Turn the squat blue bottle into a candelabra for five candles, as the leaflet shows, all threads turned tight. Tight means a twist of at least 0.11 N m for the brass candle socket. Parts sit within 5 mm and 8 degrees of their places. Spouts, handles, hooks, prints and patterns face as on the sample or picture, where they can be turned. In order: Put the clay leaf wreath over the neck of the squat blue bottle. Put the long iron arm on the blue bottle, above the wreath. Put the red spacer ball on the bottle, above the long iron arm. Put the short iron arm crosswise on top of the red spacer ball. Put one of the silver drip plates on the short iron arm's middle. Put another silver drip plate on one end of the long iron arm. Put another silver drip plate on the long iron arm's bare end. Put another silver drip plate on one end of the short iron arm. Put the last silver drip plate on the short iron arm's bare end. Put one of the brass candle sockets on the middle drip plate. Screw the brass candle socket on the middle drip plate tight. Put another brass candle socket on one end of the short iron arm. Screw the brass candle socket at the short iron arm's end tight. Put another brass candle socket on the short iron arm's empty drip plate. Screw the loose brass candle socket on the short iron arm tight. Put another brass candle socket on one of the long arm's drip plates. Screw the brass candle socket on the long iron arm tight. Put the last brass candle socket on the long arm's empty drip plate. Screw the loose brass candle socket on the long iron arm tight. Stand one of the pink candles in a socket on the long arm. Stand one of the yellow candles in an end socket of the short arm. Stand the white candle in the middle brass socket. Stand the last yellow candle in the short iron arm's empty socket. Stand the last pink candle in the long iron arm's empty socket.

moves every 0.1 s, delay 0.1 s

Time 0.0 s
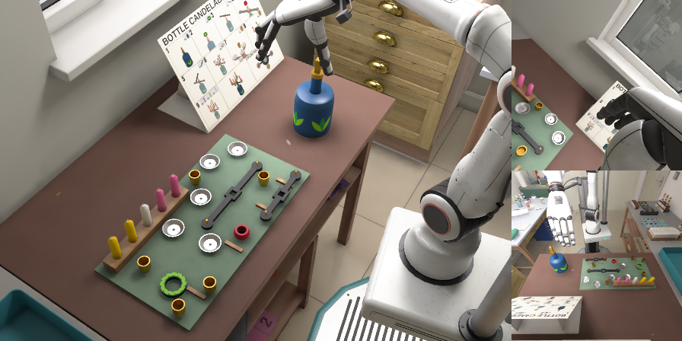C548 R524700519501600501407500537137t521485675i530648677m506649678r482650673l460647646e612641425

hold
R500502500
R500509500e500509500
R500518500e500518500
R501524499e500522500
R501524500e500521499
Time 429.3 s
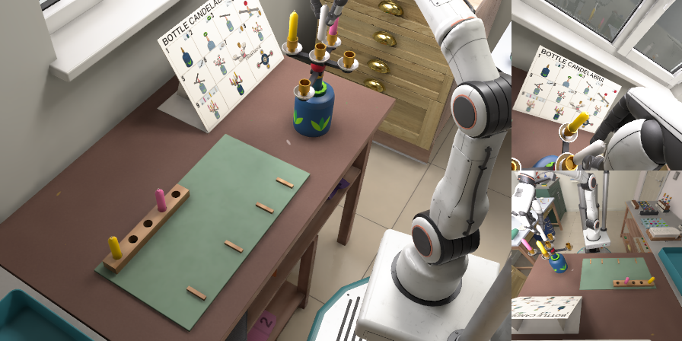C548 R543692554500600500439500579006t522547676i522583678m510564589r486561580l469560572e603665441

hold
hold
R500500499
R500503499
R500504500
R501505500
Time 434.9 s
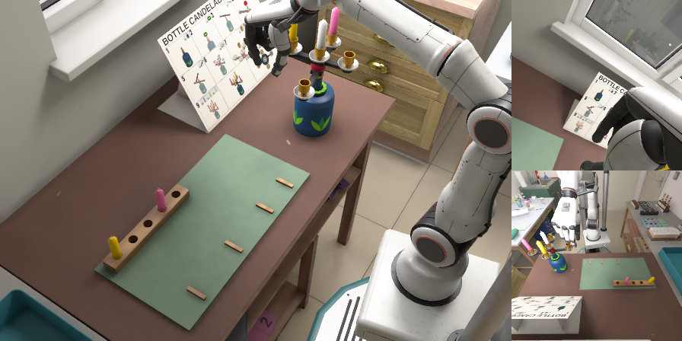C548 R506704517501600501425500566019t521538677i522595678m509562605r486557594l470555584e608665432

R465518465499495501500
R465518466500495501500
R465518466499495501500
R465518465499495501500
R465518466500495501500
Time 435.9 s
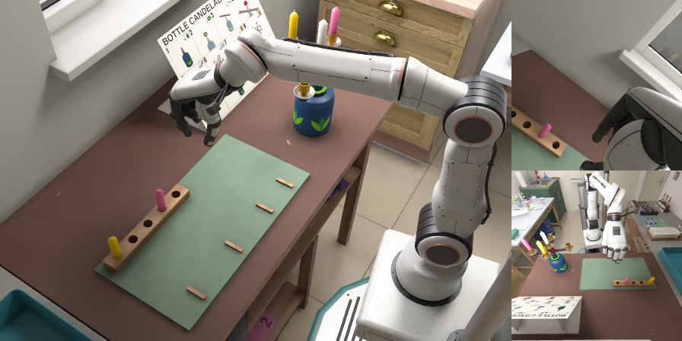C548 R466724479501600501414501551019t521538677i522595678m509562605r486557594l470555584e595665437

R466518467500495502500
R466519467500495502500
R466519467499495501500
R466519467499495501500
R466519467499495501500
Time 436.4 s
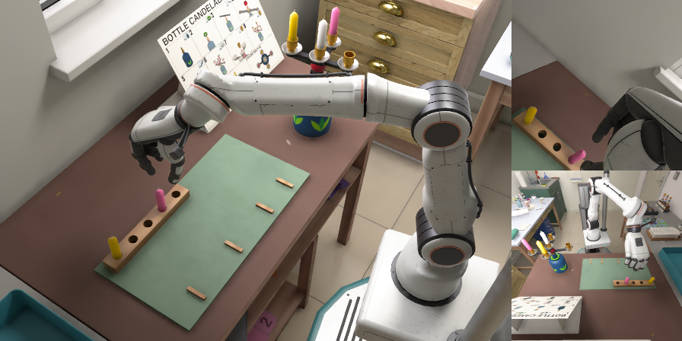C548 R446735460501600501409501542019t521538677i521595678m509562605r486557594l470555584e580668437

R466520467499495501500
R467519469499495502500
R468519470500495502500
R473516475500496501500
R479513481499497501500
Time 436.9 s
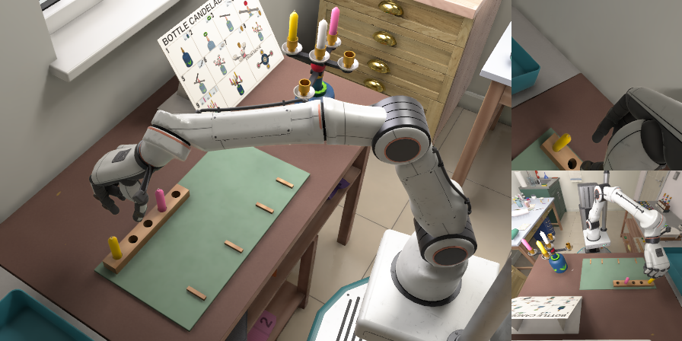C548 R427746442501600501406501533019t521538677i521595678m509562605r486557594l470555584e563675434

R486510487499498502500
R492507493
R496502498
hold
R501499501
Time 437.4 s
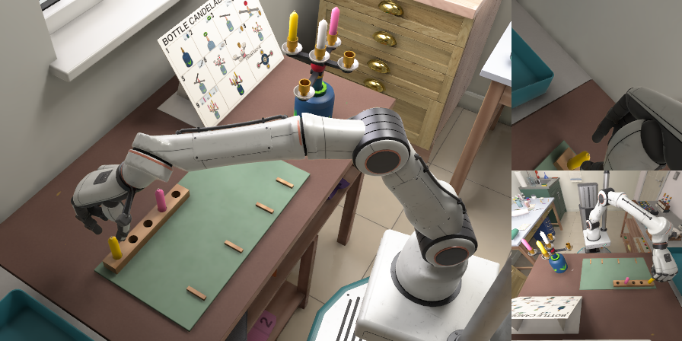C548 R420751435500600500405500530019t521538677i521595678m509562605r486557594l470555584e556680433

hold
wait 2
R502499502
R502498503
R502498502
hold
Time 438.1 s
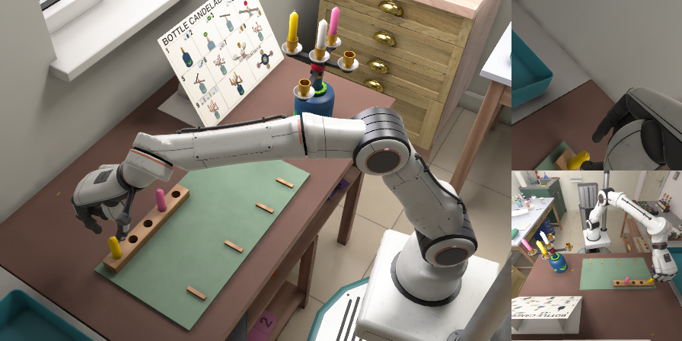C548 R420751435500600500405500530019t521538677i521595678m509562605r486557594l470555584e556680433

hold
Ri500499500m499500500
R501502501500499500500
R502508501
R502516501
R501521500
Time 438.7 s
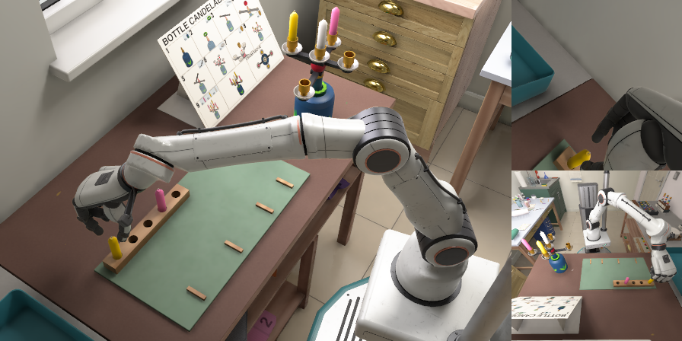C548 R420754436500600500404500529018t521538677i522594678m508562605r486557594l470555584e556680433

R501523500i501500500
R501519500
R502514501m499500500
R501509501
R501505501
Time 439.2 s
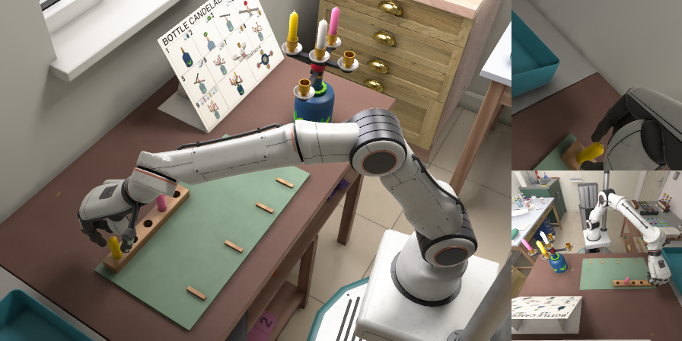C548 R420765436500600500404500529018t521538677i523594678m508562605r486557594l470555584e555680433

hold
hold
Rt500504500i500498500
Rt500507500i500495500
hold
Rt500506500i501495500
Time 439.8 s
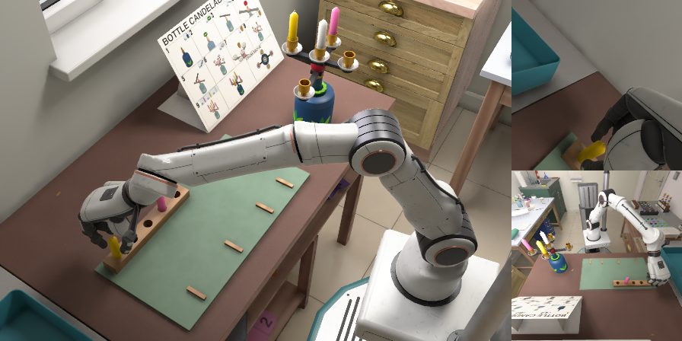C548 R420766436500600500404500529014t521542677i523593679m507561605r486557594l470555584e555681433

Rt500506500i501494500m499500500
Rt500506500i501494500
Rt500500499i501494499
Rt501505498i500495498r500500499
Rt501510497i500492497m501500496r500500496l500501497
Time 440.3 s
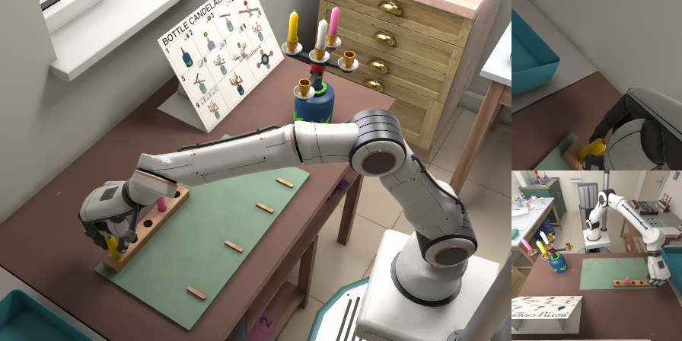C548 R420766436500600500404500529005t521548678i525586679m507561605r486557594l470555584e555681433

Rt502516495i500489496m501500495l501500496
Rt501515496r500500496l501501496
Rm501500496r500500496l501501496
Rt502513496m501500496r500500496
Ri500488496m501500496r500501496l500501497
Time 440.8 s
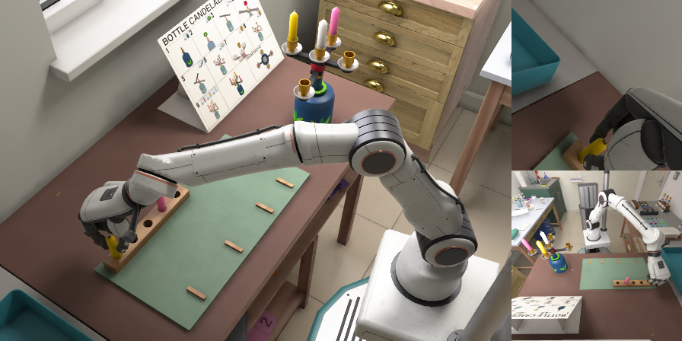C548 R420766436500600500404500529003t521549676i524586678m508562600r486557588l470556579e555681433

Rm501500496r500501496l500501497
R501498500m500500496r499501496l500501497
R501493500m500500496r499501496l500501497
R502485501m500500496l500501497
R505476503500501500500
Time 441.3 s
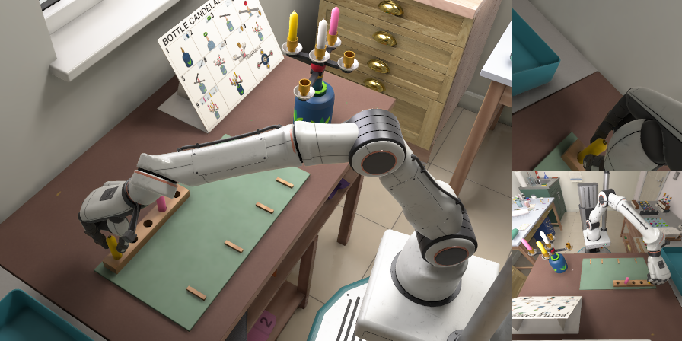C548 R420765436500600500404500529004t521549676i522586678m509562593r486558582l470558574e555681433

R509471507m500501497r500502498l500501499
R520469516500503500500
R531469525500504500500
R538471530500505500500
R540474531500505499500
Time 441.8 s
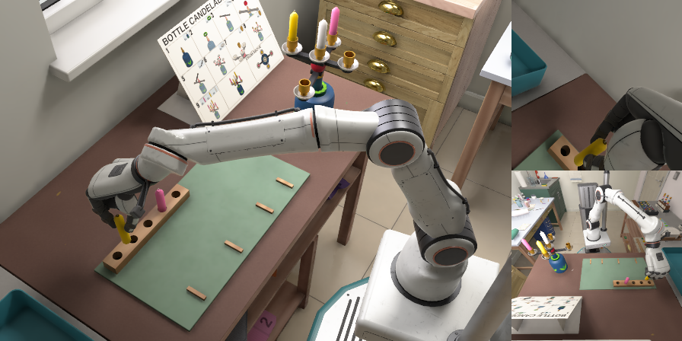C548 R428750442500600500406500533004t521549676i522586678m509563589r486560580l469560572e564675435

R540475531500505499500
R540476531500505499500t501512496m500501500r499502499
R541476532500505499500
R541477532500505499500
R542477533500505498500
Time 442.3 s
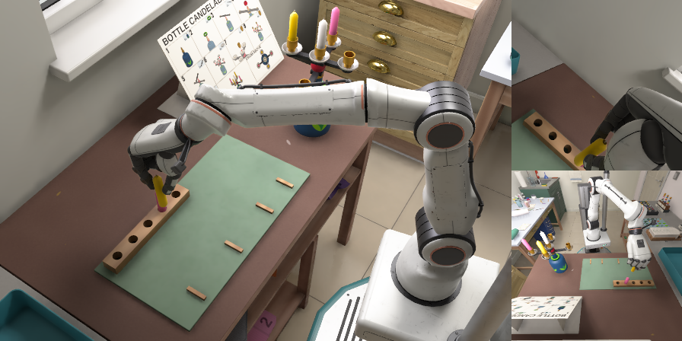C548 R449737458499600500409499542005t520549676i522585678m509564589r485561579l469560572e585667437

R542478533501505498500
R541478532501505499500
R540478532500505499500
R541478532500505498500
R542479533501505498500
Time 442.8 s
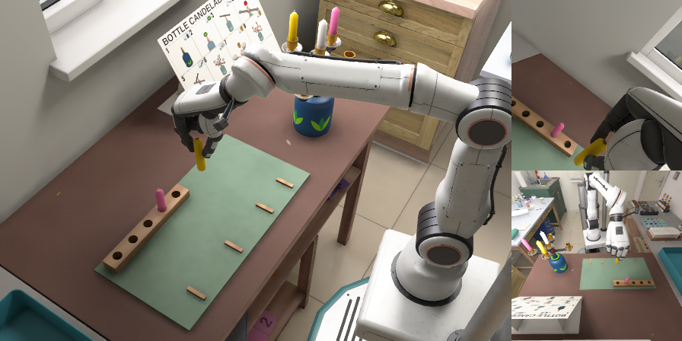C548 R471725475499600499414499550005t520549676i522585678m509564589r485561579l469560572e603665435

R541479532501505499500
R541479533500505499500
R541480533500505498500
R541480533501505498500
R541481533501505499500
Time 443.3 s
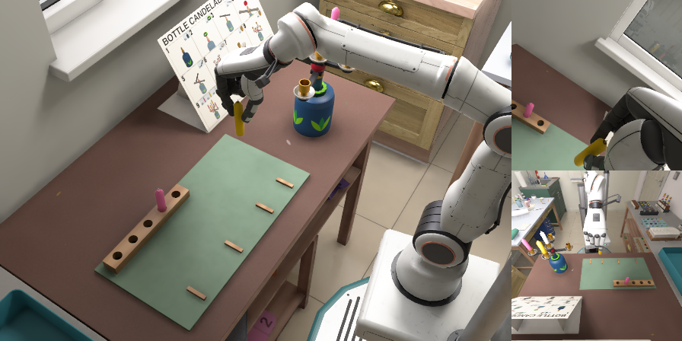C548 R494714493499600499419500558005t520549676i522585678m509564589r485561579l469560572e614665430

R541481533500505499500
R542481533500505499500
R541481533501505499500
R541482534501506498500
R542482534501506498500
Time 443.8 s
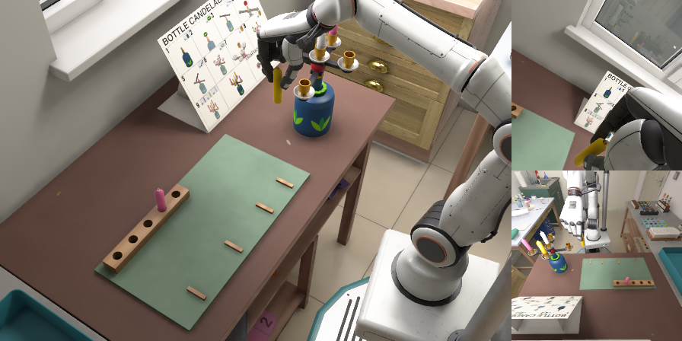C548 R516704510499600499424499565005t520549676i522585678m509564589r485561579l469560572e617666423

R541483533500505499500
R542483534500505499500
R542485535500505499500
R542486534501505499500
R541488533501505498500t500512497
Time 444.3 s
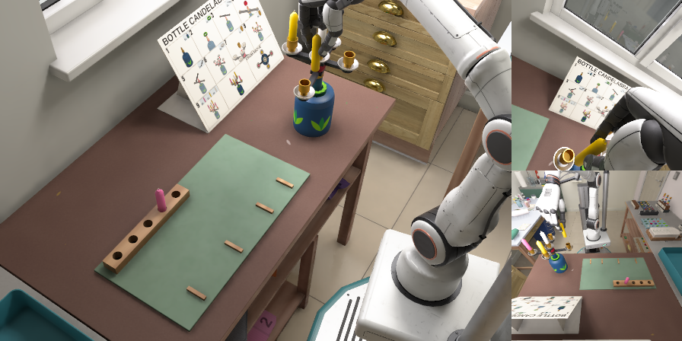C548 R539695528499600499431500573005t520549676i522585678m509564589r485561579l469560572e612666422

R539490531500505498500
R533495527500504499500
R526499521501503499500
R518503514501503499500
R509505507
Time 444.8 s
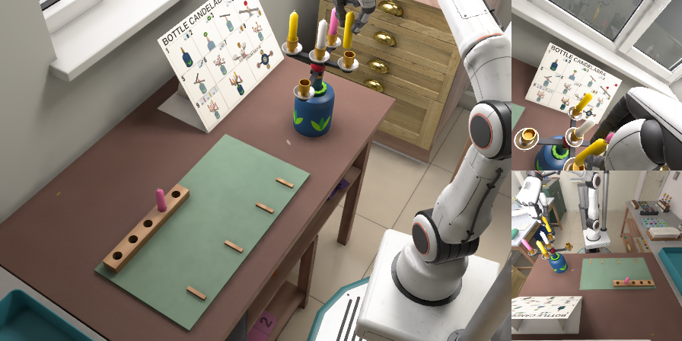C548 R559691543499600500437500578005t518549676i522585678m509564589r485561579l469560572e607665428

R503505503
hold
hold
hold
hold
Rt503513497
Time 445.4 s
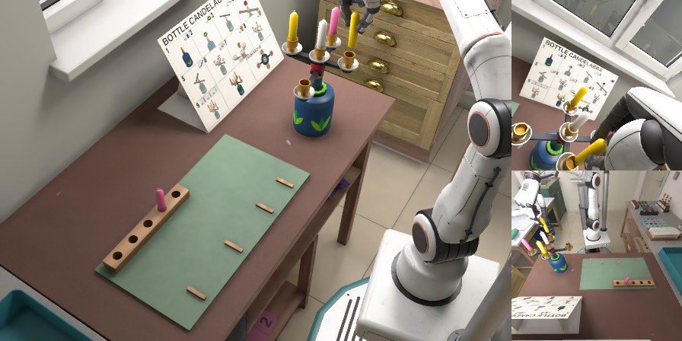C548 R561692545500600500438500579005t518549676i522585678m509564589r485561579l469560572e607665428

R499500498
hold
hold
hold
R500500500
R500503500500500501500
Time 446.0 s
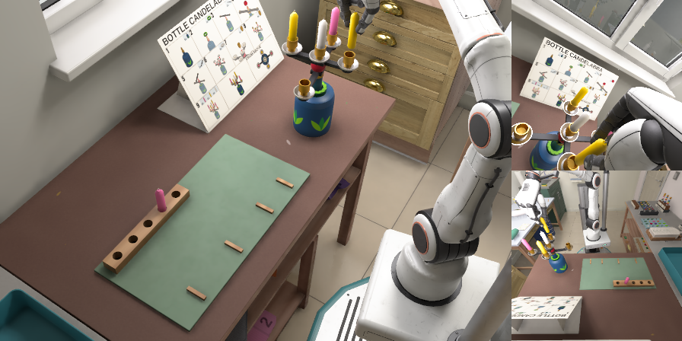C548 R561692545500600500438500579004t519549677i522585678m509564589r485561579l469560572e607665428

R500505500
R501505499500500501500
R501505499
R500505500
R500505500
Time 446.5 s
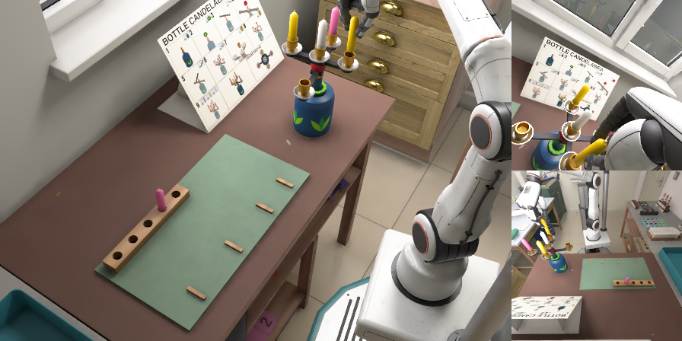C548 R561695545499600500438499579004t519549677i522585678m509564589r485561579l469560572e607665427

R500505499
R500505499
R500505500
R500505500
R500505500
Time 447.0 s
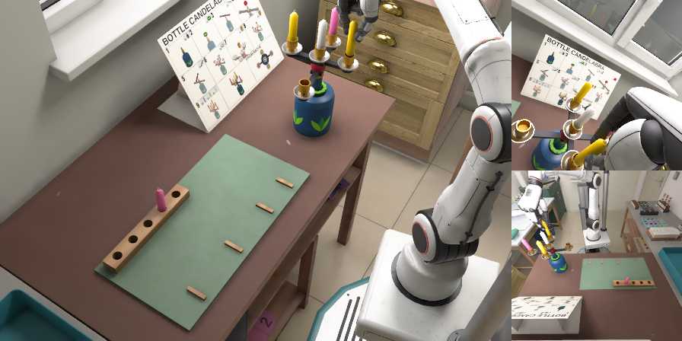C548 R561698545499600500438499579004t519549677i522585678m509564589r485561579l469560572e608665426

R500504500
hold
hold
R500501500t502515495i502486495r500500501
R500503500t503524492i504477492m500500501l501499501
R500505500t504528490i505473490
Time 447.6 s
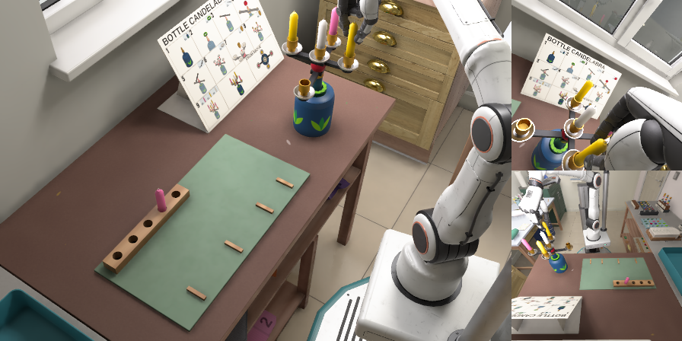C548 R561700545499600500438499579004t519549676i522585678m509564589r485561580l469560572e608665425

R500506500
R500507500r500500499l500500499
R500508499500500500500m500500499
R500508499
R500508500
